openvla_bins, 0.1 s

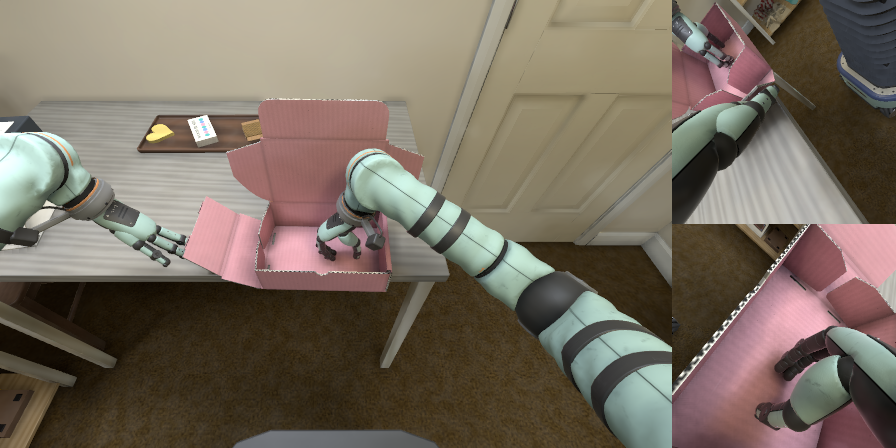R 15 60 603, 29 64 71, -94 3 35, 35, tips 13 15 104, 17 63 105, 4 64 106. L -332 52 540, -26 60 75, -96 -11 -25, 24, tips 47 -87 63, 22 -118 85, 4 -129 86. Base. Head 0 43. Camera 1334, 0 -62 -79

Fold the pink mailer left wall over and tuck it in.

128 128 128 128 128 128 149 128 128 128 128 128 128 128 128 128 136 118 126 128 130 131 75 128 128 128 128 128 128 127 127 128 128 128 128 128 128
